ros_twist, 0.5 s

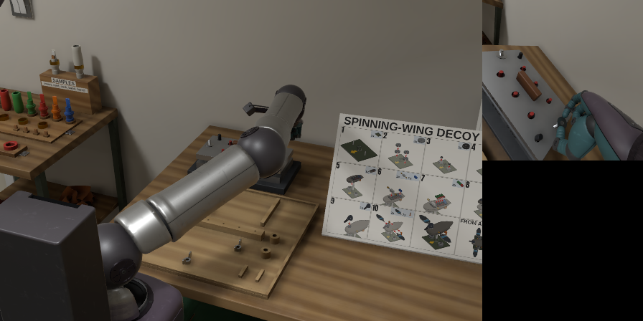R 795 -83 89, 1 1 -100, 95 33 1, 9, tips 18 30 107, 18 63 108, 6 45 65, -10 42 58, -22 41 52. Base. Camera -688 -551 943, 81 32 -49, 36 -93 -1

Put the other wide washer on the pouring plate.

twist: {linear: {x: -0.002, y: -0.001, z: -0.018}, angular: {x: -0.02, y: -0.01, z: 0.00}}
gripper: {position: 0.000}
thumb: {thumb_x: 0.000, thumb_y: 0.000, thumb_z: 0.000}
index: {index_x: 0.000, index_y: 0.000, index_z: 0.000}
middle: {middle_x: 0.000, middle_y: 0.000, middle_z: 0.000}
ring: {ring_x: 0.000, ring_y: 0.000, ring_z: 0.000}
little: {little_x: 0.000, little_y: 0.000, little_z: 0.000}
cmd_vel: {linear: {x: 0.000, y: 0.000}, angular: {z: 0.000}}
